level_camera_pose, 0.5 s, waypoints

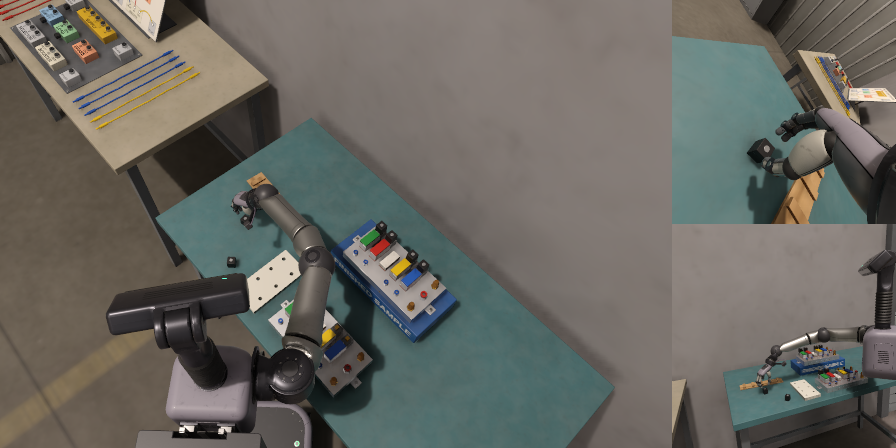R -235 1419 874, 0 100 0, -80 0 60, 35, tips 13 16 104, 20 63 106, 6 63 106, -8 34 55. Base. Camera 2323, 3 86 51, 100 -4 0
R441855469500600500420500560035t500500500i500500500m500500500r500500500 B500500500

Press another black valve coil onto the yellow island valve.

R441861469500600499421500561035t500500501
